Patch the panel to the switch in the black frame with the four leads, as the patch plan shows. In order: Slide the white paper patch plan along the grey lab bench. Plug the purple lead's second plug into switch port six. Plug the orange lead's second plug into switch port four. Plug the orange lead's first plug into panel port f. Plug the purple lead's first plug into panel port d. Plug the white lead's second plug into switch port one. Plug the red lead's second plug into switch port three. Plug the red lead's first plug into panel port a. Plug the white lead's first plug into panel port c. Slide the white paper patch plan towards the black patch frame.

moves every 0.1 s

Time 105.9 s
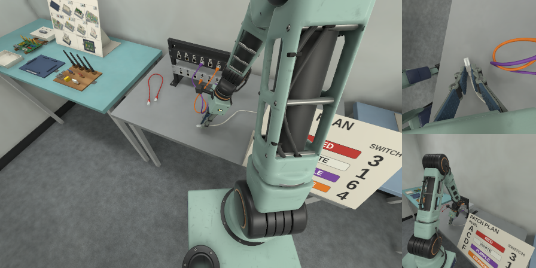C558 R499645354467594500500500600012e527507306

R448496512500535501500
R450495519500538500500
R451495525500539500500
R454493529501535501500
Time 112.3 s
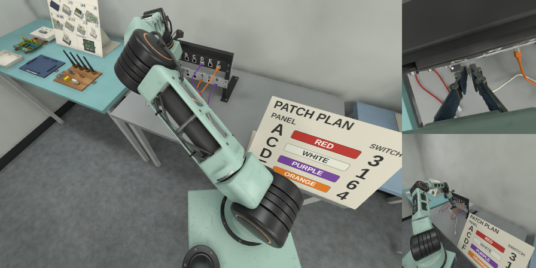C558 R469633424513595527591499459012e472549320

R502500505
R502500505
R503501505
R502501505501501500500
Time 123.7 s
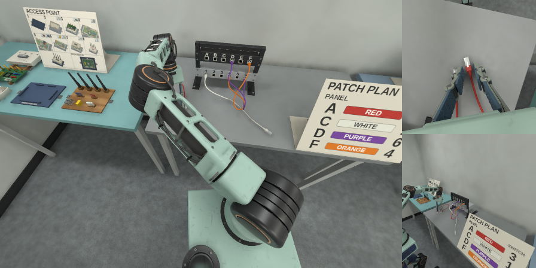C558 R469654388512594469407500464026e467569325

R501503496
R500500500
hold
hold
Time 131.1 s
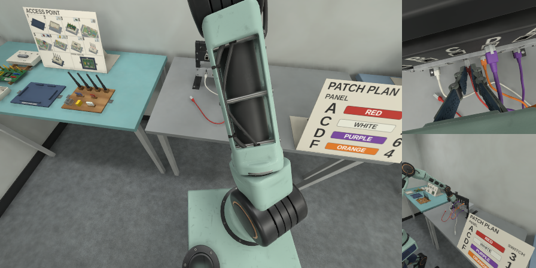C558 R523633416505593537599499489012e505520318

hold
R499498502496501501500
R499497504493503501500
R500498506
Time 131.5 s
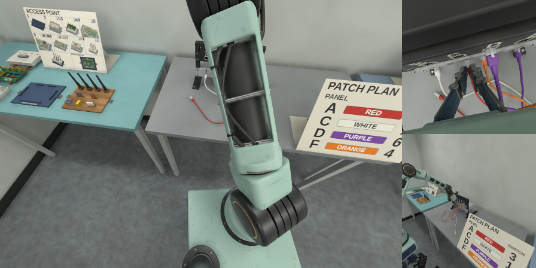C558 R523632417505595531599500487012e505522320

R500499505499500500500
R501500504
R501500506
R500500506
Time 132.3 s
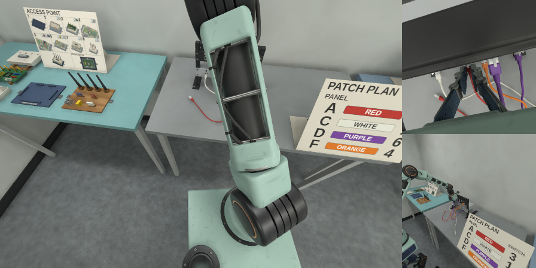C558 R523632419505596529599499487012e505524323

R499499498
hold
hold
R499499498500500500518
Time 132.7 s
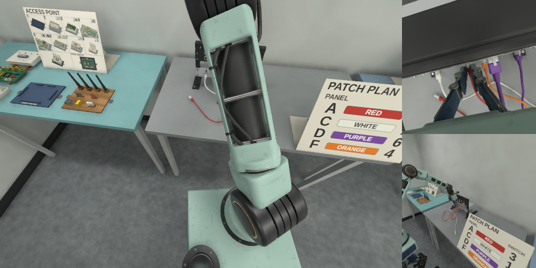C558 R523632418505595530599499487012e505523321

hold
hold
hold
hold
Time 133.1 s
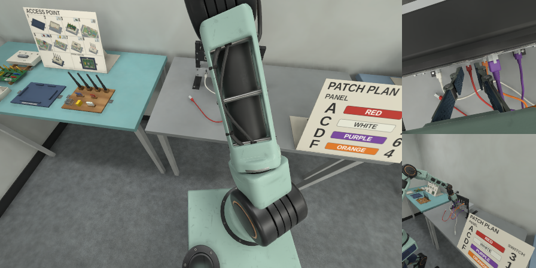C558 R523632418505595530599499487030e505523321

hold
hold
R500497498
R500492495
R499483490
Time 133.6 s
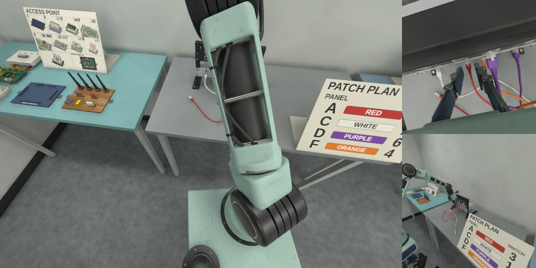C558 R523630416505595530599499487030e505522320

R498474486
R498464485
R497458484
R496458485500499500500
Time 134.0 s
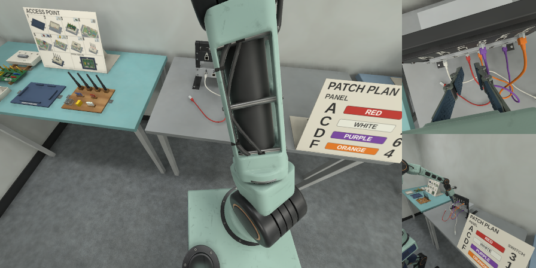C558 R521613410504595531599500487030e506514310

R492464486500496500500
R484483486500490500500
R474504486500483500500
R464524487501475500500
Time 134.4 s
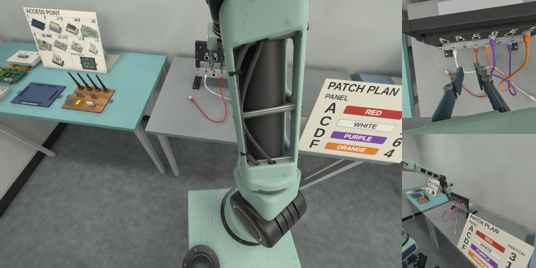C558 R513609404498595532600500506030e509508301

R458536487501470500500e502501503
R457544487501469501500e501506511
R460546489501472501500
R468548492501477501500
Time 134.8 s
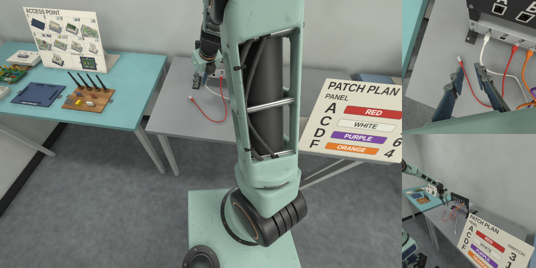C558 R495628398484594530588500548030e509510305

R475548495501483501500
R483543500500490501500
R489535503500495501500
R494524504
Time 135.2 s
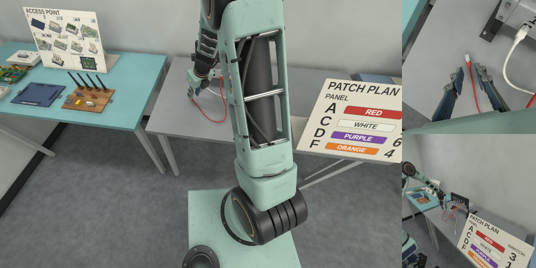C558 R489645398480594528580500560030e510517316

R497514503
R499506502
hold
hold
hold
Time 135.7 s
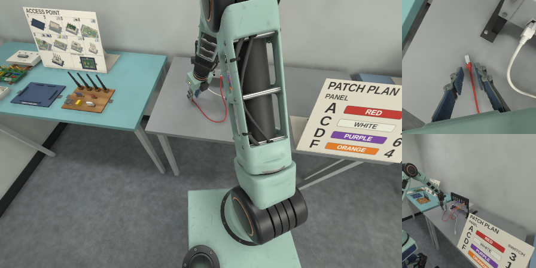C558 R488648399479594528580500559030e510519319

R500501500
R499503501500501500500
R499504501500502500500
R499505501500502499500
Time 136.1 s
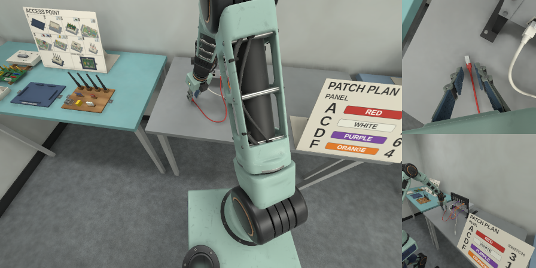C558 R488649399480594528581500558030e509520319

R500505501500502499500
R499505501500502500500
R499504501500502500500
R499504501500502500500
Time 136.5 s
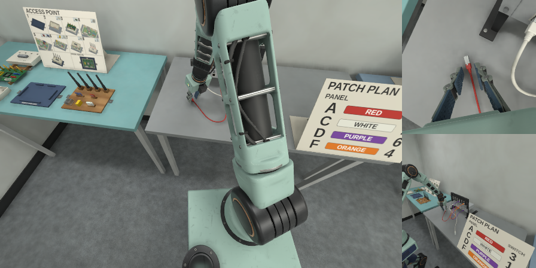C558 R487651400481594529583500556030e508521320

R499504500
R500505500500501500500
R500505501
R498504503
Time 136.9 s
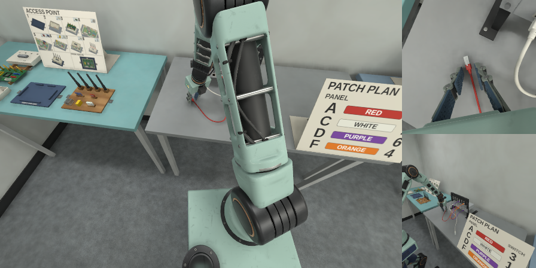C558 R487653400482594529584500555030e507522321

R498503504
R498503504
R499504503
R500500500
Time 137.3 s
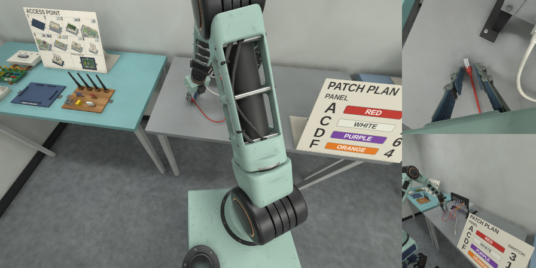C558 R486654402481594529584500555030e507524323

R500500500
hold
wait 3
R499500501500500500470
hold
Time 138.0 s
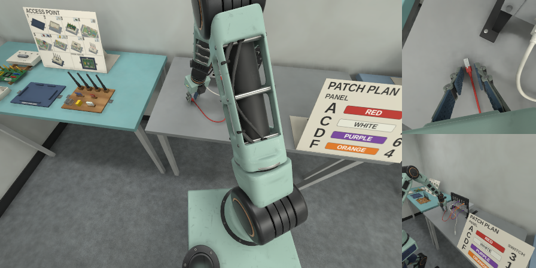C558 R486654401482594529584500555029e507523322

hold
hold
hold
hold
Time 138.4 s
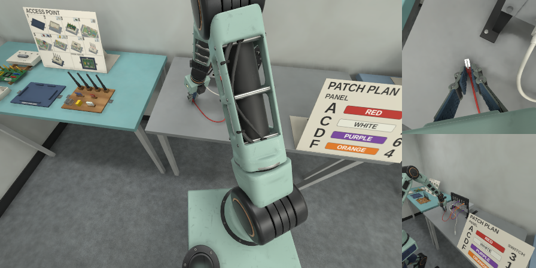C558 R486654402482594529584500555012e506524322

hold
hold
R500500500500500500510
R500500500500500500508
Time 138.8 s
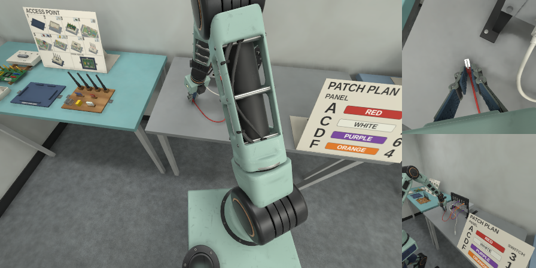C558 R486654402482594529584500555014e506524322

R500499500
hold
hold
R501500499
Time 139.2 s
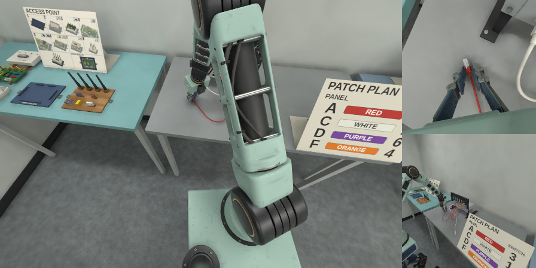C558 R486653402482594529584500555020e506523322

R502500498
hold
R500501500
R500501500500500500480
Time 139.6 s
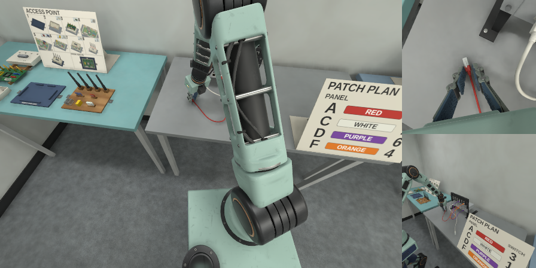C558 R487654401482594529584500555020e507523322

hold
hold
hold
hold
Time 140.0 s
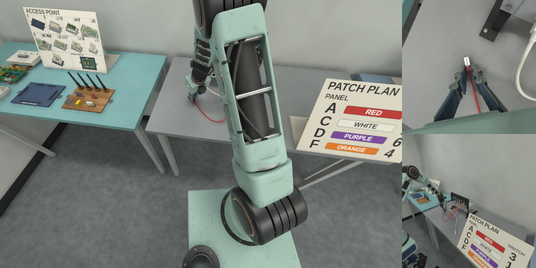C558 R487654401482594529584500555012e507523322

hold
R500495500
R500488500500501500500
R502475501500502501500
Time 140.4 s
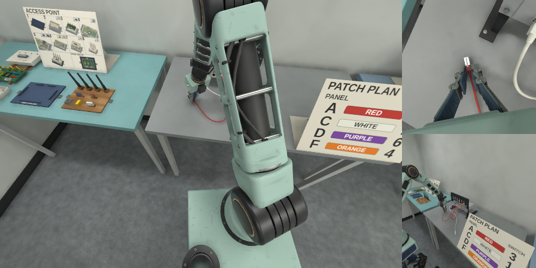C558 R487651401482594529584500554012e507522321

R504463502500504501500
R505451503500506501500
R505444503500507501500
R506442503500508502500
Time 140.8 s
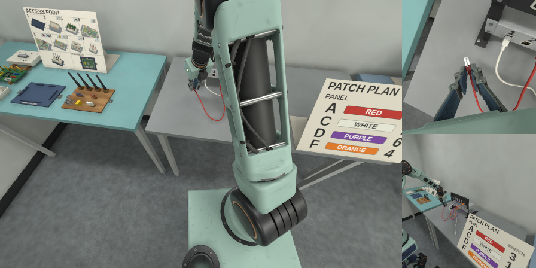C558 R489632402482593531588501547012e507514310

R508442505501510502500
R513445506501515503500
R519450507502521505500
R523462509503525506500
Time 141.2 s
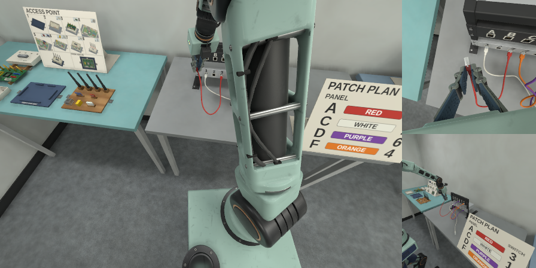C558 R495607404485592536596506526012e510507299

R524475511505525506500
R519494513506518504500
R513509513505508502500
R507518513504502500500
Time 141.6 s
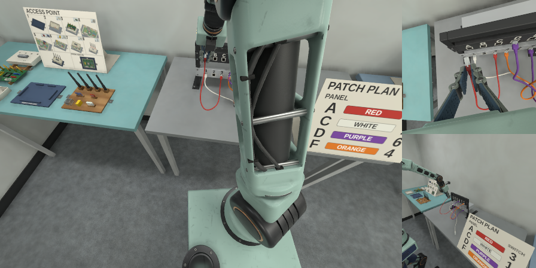C558 R503603410490588546599511501012e510506297

R504519512504499500500e497506511
R503516509504498500500
R502511506
R501504502501499500500
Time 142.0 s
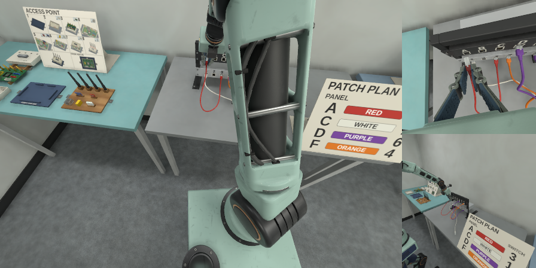C558 R504610414489586550599511503012e510508301

hold
R500500500
hold
hold
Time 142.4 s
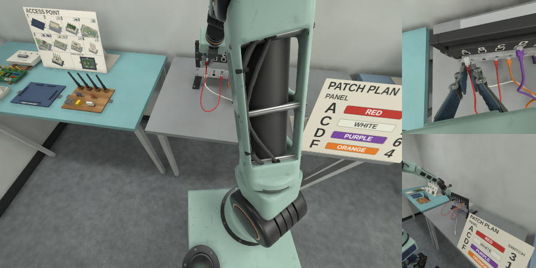C558 R504610414489586550599511503012e510508302

hold
hold
hold
R500501501501501500500
R499502503503501500500
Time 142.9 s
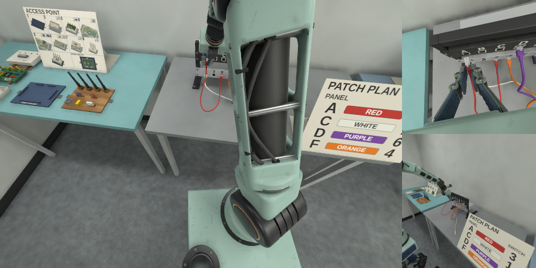C558 R504610414489585551599511503012e510508302

R499503504503500500500
R501503504
R501503503
R500502503
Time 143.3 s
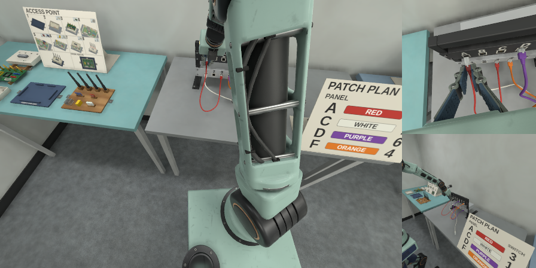C558 R504612416489584553599511503012e510508303

R499501503
R500501503
R500501503
R501502504
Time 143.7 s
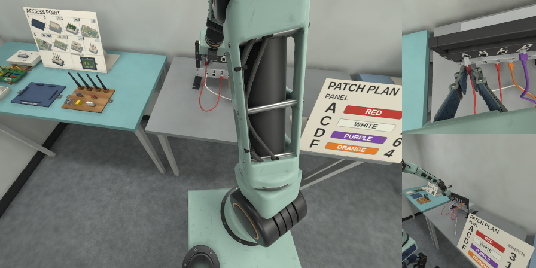C558 R504612417489584553599511503012e510509304

R500500500
hold
hold
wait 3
R502501501
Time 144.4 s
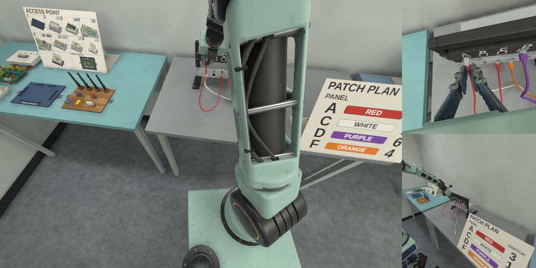C558 R504612416489584553599511503012e510509304

R502501501499501500500
R501499502496504500500
R499498503492506500500
R498497503489507500500
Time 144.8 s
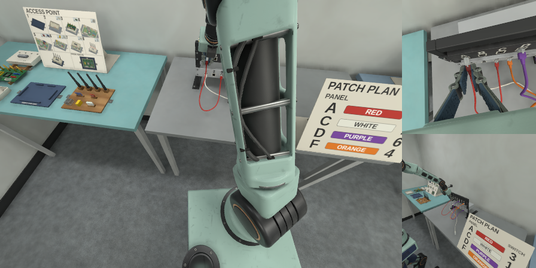C558 R504611417491587548599511498012e507511305

R498497504490507501500
R499498503494504501500
hold
hold
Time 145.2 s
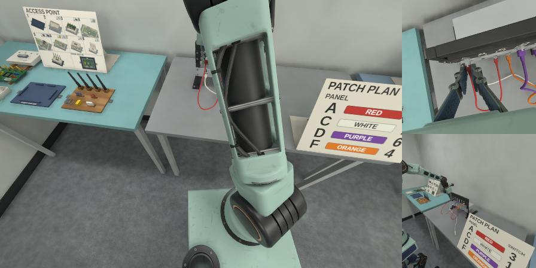C558 R504610418493592539599511490012e504514309

R499499502497502501500
R499498504493503501500
R500498506495502501500
R501499505
